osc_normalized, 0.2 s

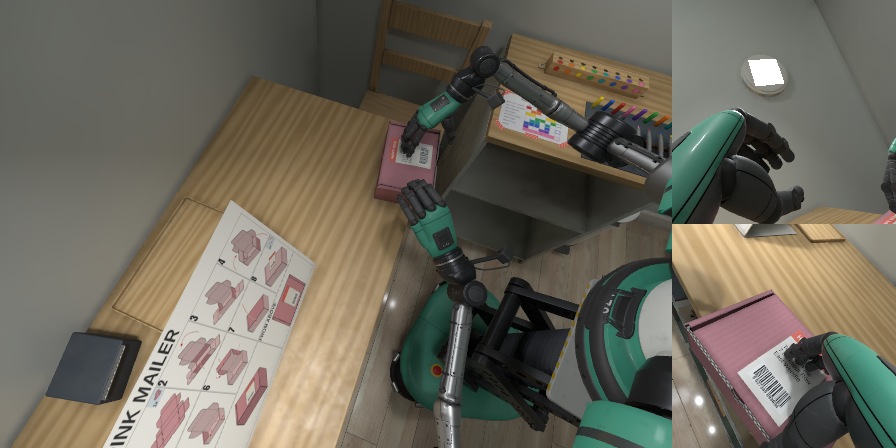R 535 -244 888, -24 8 -97, 65 76 -9, 96, tips 15 -12 123, 21 106 124, 3 109 125, -12 107 122, -28 104 102. L 488 -42 991, 76 -54 -36, -42 2 -91, 26, tips 15 -26 124, 21 -67 126, 4 -68 125, -13 -68 121, -28 -70 110. Base. Camera 464 317 1570, 20 -32 -93, -82 -58 2

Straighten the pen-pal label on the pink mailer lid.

[0.000, 0.000, 0.000, 0.000, 0.000, 0.000, -1.00, 0.000, 0.000, 0.000, 0.000, 0.000, 0.000, 0.003, -0.009, -0.001, 0.005, -0.006, 0.000, 0.000, 0.000, 0.000, 0.000, 0.000, 0.000, 0.000, 0.000, 0.000, 0.46, 0.000, 0.000, 0.000, 0.000, 0.000, 0.000, 0.000, 0.000, 0.000, 0.000, 0.000, 0.000, 0.000, 0.000, 0.000, 0.000, 0.000, 0.000]
